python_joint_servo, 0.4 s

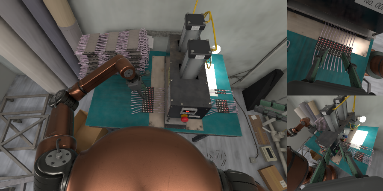R joints -15 56 62 113 -66 97 -31, 330 -454 1183, 58 59 -56, 67 -74 -9, 37. L joints 51 38 -41 98 -109 88 -30, 511 28 901, 3 -35 -94, -100 -8 0, 56. Torso joints 412. Camera 85 4 1693, 46 3 -89, 7 -100 0
right.servo_j([-0.266, 0.974, 1.084, 1.976, -1.151, 1.692, -0.540])
right.gripper.move(0.037)
left.servo_j([0.884, 0.658, -0.720, 1.714, -1.896, 1.530, -0.519])
left.gripper.move(0.056)
torso.move(0.412)

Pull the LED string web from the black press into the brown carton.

right.servo_j([-0.312, 0.773, 1.148, 2.008, -1.214, 1.705, -0.726])
right.gripper.move(0.000)
left.servo_j([0.941, 0.559, -0.799, 1.604, -1.936, 1.530, -0.576])
left.gripper.move(0.054)
